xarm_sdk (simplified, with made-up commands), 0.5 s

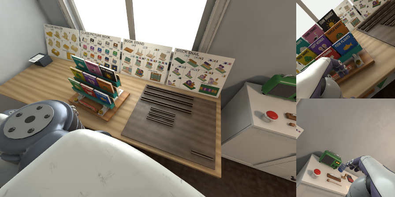R 501 -405 380, 53 0 -85, 85 0 53, 96, tips 15 -12 123, 21 106 124, 4 106 125, -13 107 122, -28 104 102. L 109 569 167, 12 0 -99, -98 -18 -12, 55, tips 15 -11 124, 24 -82 126, 6 -82 125, -10 -40 66, -21 -39 60. Base. Head 37 52. Camera 110 45 754, 49 36 -79, 60 -80 0
right.set_servo_cartesian([501.3, -404.9, 379.6, 148.0, 0.2, 90.0])
right.set_gripper_position(850)
right.move_thumb(15.0, -12.1, 123.0)
right.move_index(21.1, 105.7, 124.2)
right.move_middle(4.0, 106.4, 125.3)
right.move_ring(-12.5, 106.8, 121.6)
right.move_little(-28.1, 104.4, 102.2)
left.set_servo_cartesian([109.1, 569.1, 166.9, -173.3, -1.3, -79.6])
left.set_gripper_position(489)
left.move_thumb(14.7, -11.4, 124.0)
left.move_index(23.6, -81.6, 125.6)
left.move_middle(6.2, -81.5, 125.1)
left.move_ring(-9.7, -40.2, 66.1)
left.move_little(-21.3, -39.3, 59.7)
base.move(0.0, 0.0, 0.0)
head.move(36.5, 52.4)

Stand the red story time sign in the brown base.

finish()
